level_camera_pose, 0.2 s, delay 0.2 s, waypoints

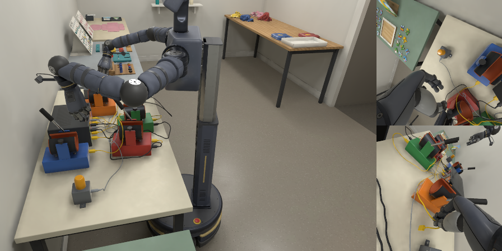R -538 740 1803, -25 97 -2, 9 0 -100, 0, tips 15 42 126, 23 49 125, 6 49 126, -10 43 56, -22 42 51. L -411 579 1032, 23 74 63, -15 -61 78, 29, tips 15 -25 124, 23 -68 126, 6 -69 125, -10 -40 66, -22 -39 59. Base. Camera 1711, 2 52 85, 100 -4 0
R366685701475597498509500400000t500500500i500500500m500500500r500500500l500500500 L397645508523574563485439578029t500500500i500500500m500500500r500500500l500500500 B500500500

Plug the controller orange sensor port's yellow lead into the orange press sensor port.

R369685700475597498508500400000t502522492i497490496m498489494 L397645508524574563486439578029t499501500i500499500l501500499
